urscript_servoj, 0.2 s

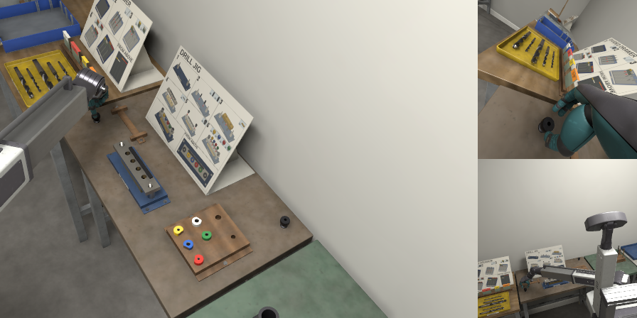R joints -53 79 289 20 -46 -34, 508 721 55, 0 0 -100, 22 98 0, 39, tips 15 21 122, 23 74 123, 6 74 123, -9 32 78, -18 32 70. Torso joints 704. Base. Camera 361 -523 1093, 36 59 -72, 89 -44 9
servoj([-0.9329, 1.3775, 0.289, 0.3501, -0.8010, -0.5916])
rq_move(149)
set_thumb([0.015, 0.021, 0.122])
set_index([0.023, 0.074, 0.123])
set_middle([0.006, 0.074, 0.123])
set_ring([-0.009, 0.032, 0.078])
set_little([-0.018, 0.032, 0.070])
set_torso([0.704])
set_base([0.000, 0.000, 0.0000])

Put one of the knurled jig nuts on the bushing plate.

servoj([-0.9327, 1.3736, 0.289, 0.3519, -0.7967, -0.5926])
rq_move(150)
set_thumb([0.015, 0.020, 0.122])
set_middle([0.006, 0.075, 0.123])
set_ring([-0.009, 0.031, 0.078])
set_little([-0.018, 0.032, 0.071])
